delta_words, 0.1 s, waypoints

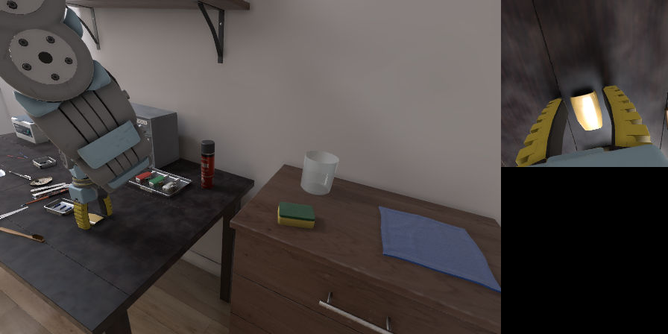R -440 504 609, 0 100 0, -36 0 -93, 54. Base. Camera 514, 3 42 91, 100 -8 0

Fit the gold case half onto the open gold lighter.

R down 3 tipaway 0 close 26 B501500500
